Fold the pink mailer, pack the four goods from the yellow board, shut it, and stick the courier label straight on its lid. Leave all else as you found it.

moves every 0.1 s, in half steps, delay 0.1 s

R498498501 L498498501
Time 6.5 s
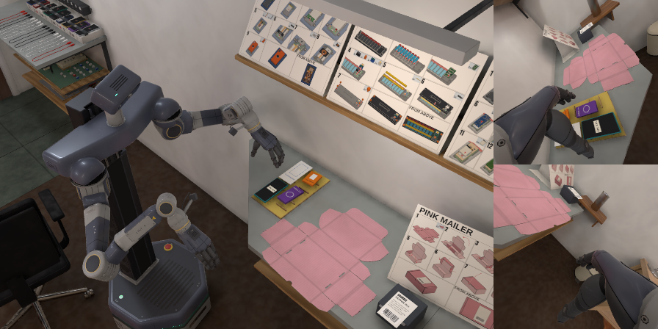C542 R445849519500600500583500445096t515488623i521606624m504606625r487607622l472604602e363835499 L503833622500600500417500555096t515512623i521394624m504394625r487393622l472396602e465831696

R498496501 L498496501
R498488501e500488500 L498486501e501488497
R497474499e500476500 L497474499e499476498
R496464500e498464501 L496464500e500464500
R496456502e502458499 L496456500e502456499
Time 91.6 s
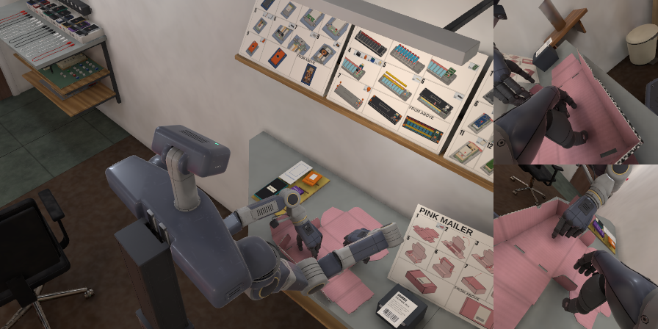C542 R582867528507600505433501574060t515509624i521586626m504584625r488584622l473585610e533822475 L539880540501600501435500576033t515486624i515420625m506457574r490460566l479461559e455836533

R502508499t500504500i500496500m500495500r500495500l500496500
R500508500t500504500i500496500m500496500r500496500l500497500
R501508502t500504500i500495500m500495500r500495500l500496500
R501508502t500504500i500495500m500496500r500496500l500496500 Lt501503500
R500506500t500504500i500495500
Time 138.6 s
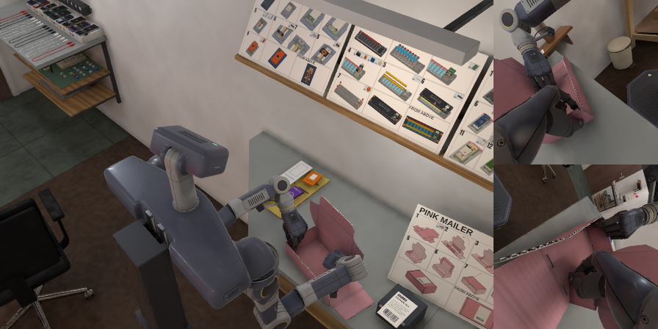C542 R566879517535589528428507569000t527554618i518560625m504550621r488555622l474556609e504841454 L525873548498600498447500585000t518462624i520438623m507455564r490458559l479459553e451837539

Lt502465482i502526488l500500499
Lt503463481i504527488m500500501r500500499
hold
Lt504462480i505528487
Lt504461479i503529486r499500499
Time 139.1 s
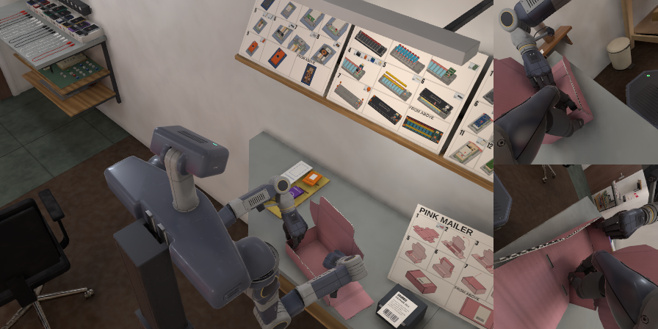C542 R565879517535590528428507569000t527554618i518560625m504550621r488555622l474556609e504841454 L525873548497600498447500585000t517462625i517439623m506455563r490458558l479459552e451837539

Lt504460478i504530485
L503502503500500500500t504459477i505531485r500499499l500499499
L501508502498500501500t503463481i504527488m500501500r500499499
L498518496497500503500t502471487i503521492m500500499r500499498l500499499
L494514496t502476490i502516494
L493506494498502505500t501480492i501513496
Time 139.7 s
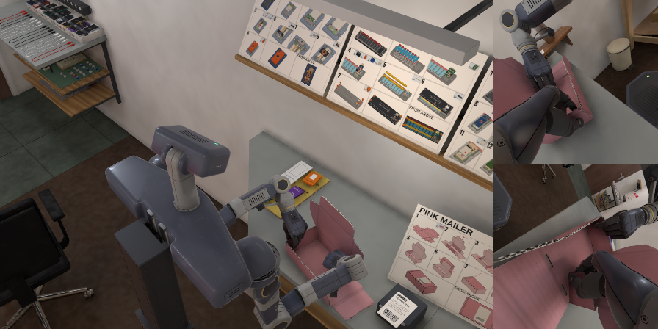C542 R566879518535590527428507569000t527554618i518560625m505550621r488555622l474556609e504841454 L524873548496600497447500585000t515461625i516438624m506455563r490457556l478458551e451837539

L494504496t502483494i501511497
L496504495t503485495i502510498
Lt503487496i502508498
Lt502488496
Lt502489496i501507498
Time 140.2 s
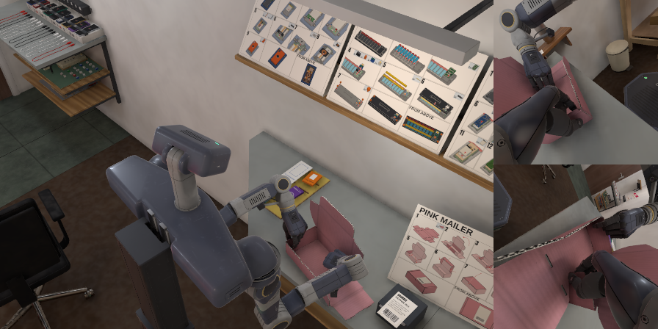C542 R566879518535590527428507569000t527554617i518560625m505550621r488555622l474556609e504841454 L524873548495600496448500585001t515461625i516436624m506455563r490457556l478458551e451837539

Lt504477490i503519493m500500501r500500501l501501501
L496504495t506464481i506533485
Lt508458474i508538479
Li508538479
Lt508458474m500500499r500500499l500499499
hold
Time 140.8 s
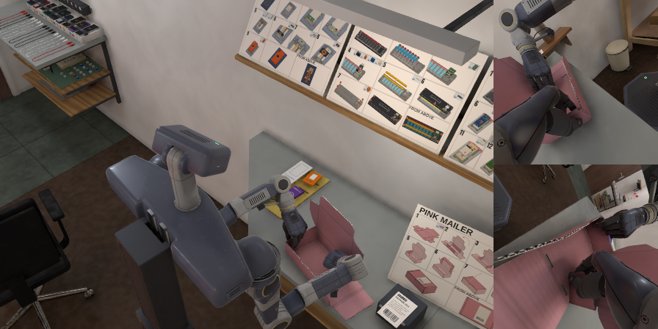C542 R566879518535590527428507569000t527554617i518560625m505550621r488555622l474556609e504841454 L524873548494600497448500585000t515459624i515437624m506455563r490457557l479459552e451837539

hold
L497506495t507462478i507534483
L496518495t506469484i505527488
L496532495t505473488i504523491
L496542495t503476489i503519493
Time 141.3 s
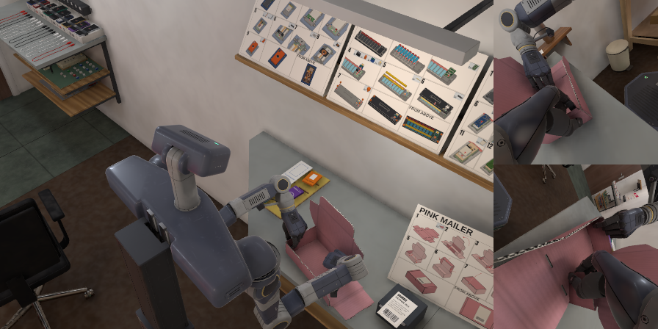C542 R566879518535590527428507569000t527554618i518560625m504550621r488555622l474556609e504841454 L524873548496600497448501585000t515460624i515438624m506454561r490457556l478458551e451837539

L494548496t503478491i503516495
Lt502479492i502513496
Lt502480492i502511497
L493542499t502480493i502510498
Lt502481493i502509498
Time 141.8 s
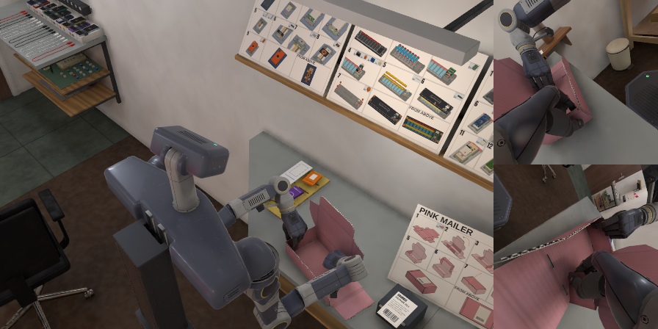C542 R566879517535589528428507569000t527554618i518560625m504550622r488555622l474556609e504841454 L524874548497600498448500586001t515463625i517439624m506455559r490457556l478458551e451837539

hold
Li501508497
Lt501482494
hold
Li501508498
L491540500
hold
hold
hold
hold
hold
L491542500
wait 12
L497514503497500503500t501483494i500506498
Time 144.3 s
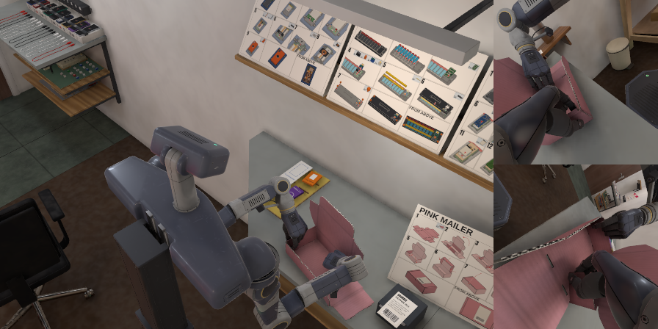C542 R566879517535590528428507569000t527554618i518560625m504550622r488555622l474556609e504841454 L524874547497600498448500586001t515463625i516439623m506455559r490457556l478458551e451837539

L492520502496500506500t501484495i500505499
L494518501t501486495i501505499
L492510502i501504499
L494504501t501488496
L494498501497500503500
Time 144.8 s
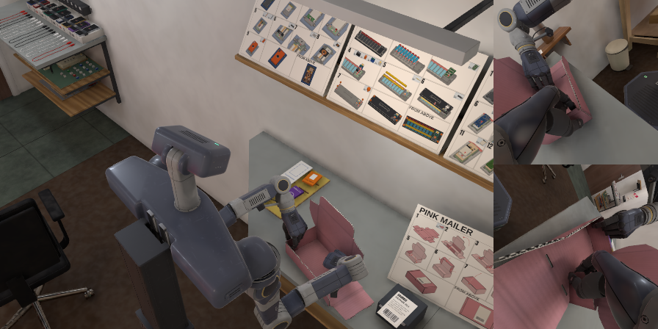C542 R566879518535590527428507569000t527554617i518560625m504550622r488555622l474556609e504841454 L524874548495600497448500586001t515461625i516436624m506454561r490457556l478458551e451837539

L496498500497500503500t502490497
hold
L497500499
Lt501492497
Lt502488496i502512497m500500501
Lt504475489i504524491m500501502r500500501l501501501
Lt506462478i507537481
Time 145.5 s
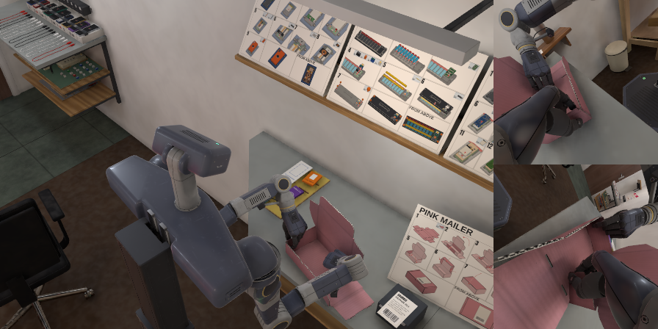C542 R566879518535590527428507569000t527554617i518560625m504550621r488555622l474556609e504841454 L524873548493600496448500585000t515460624i516435625m506455562r490457556l478458551e451837540

Lt507459475i508539478l500500501
Lt507459475m500500501r500500499
Li508538478l500500499
Lm501500500l500500499
hold
hold
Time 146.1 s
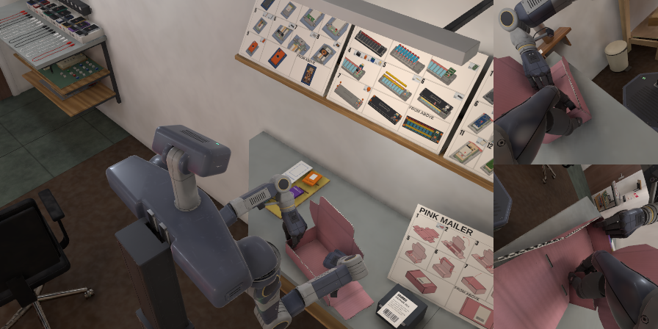C542 R566879518535590527428507569000t527554617i518560625m504550621r488555622l474556609e504841454 L524873548493600496448500586000t515458624i515437624m507454563r490457556l478458551e451837540

L497508499t505465481i506532484m499500500
L497520497t505472486i505526489
L497534497t504476489i504521491
L497544497t503477490i503518494m500501501
L495548498t502479491i502515495
Lt502480492i501513496
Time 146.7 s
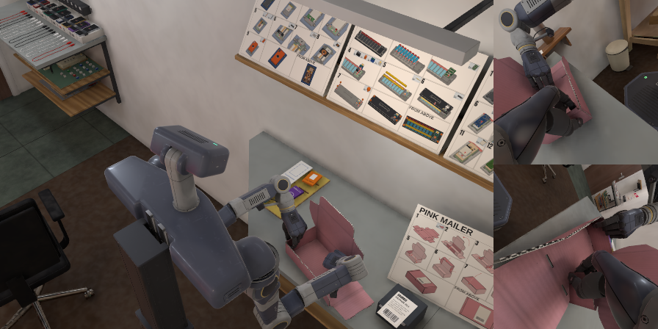C542 R565879517535589528428507569000t526554618i518560625m504550622r488555622l474556609e504841454 L524874548496600497448501586000t515461625i516439624m506454560r490457556l478458551e451836540

L494544501t502480493i502511497
L494542501t502481493i502510497
Lt501481493i501509497
hold
Lt501481493
Li501508498
L492542502
Lt501482494
Li501508498
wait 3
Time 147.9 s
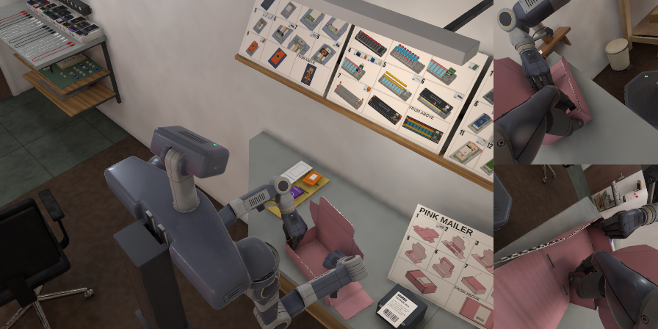C542 R565879517535589528428507569000t527554618i518560625m504550622r488555622l474556609e504841454 L524874547496600497449500586001t515463625i516440624m506455559r490457556l478458551e451837540

hold
L492542502
hold
hold
hold
L492544502
hold
hold
hold
L492542502
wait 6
L492536502t501483494i501506498
L492528502t501484495i501504499
L492520502t501485495
L494514501t501486495i501504499
L494506501497498503500t501487496
L496500500t501488496i500504499
